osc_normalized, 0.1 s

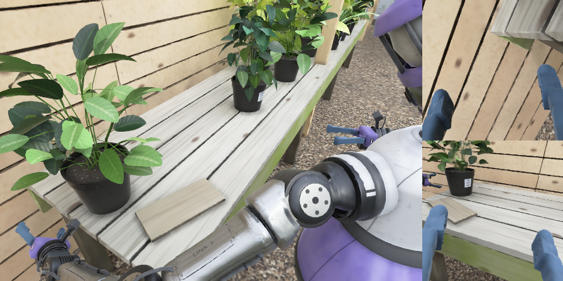R 388 -85 244, 41 91 -7, 89 -42 -19, 100. L 332 892 64, 82 53 -21, 23 -64 -73, 100. Camera -227 489 720, 80 -18 -57, -21 -98 0

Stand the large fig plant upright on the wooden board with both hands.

[0.000, 0.000, 0.000, 0.000, 0.000, 0.000, -1.00, 0.007, 0.031, -0.026, -0.080, -0.013, 0.077, -1.00]
